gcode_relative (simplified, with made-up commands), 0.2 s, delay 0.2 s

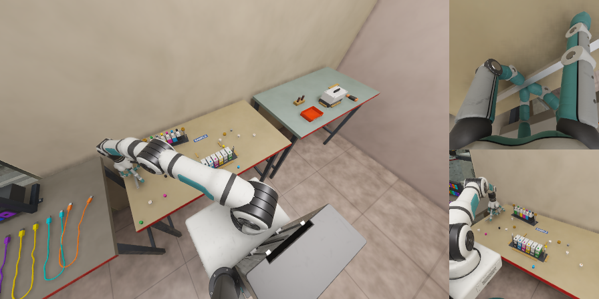R 670 400 19, 0 0 -100, 1 100 0, 11, tips 0 -13 132, 99 -32 141, 7 11 132, -7 11 132, -99 -32 140. Base. Camera 5 152 861, 49 -31 -82, -53 -85 0

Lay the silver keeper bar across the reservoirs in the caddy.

G91 G1 X-17.4 Y-38.6 Z17.7 A0.0 B-0.1 C-7.2 S0.0
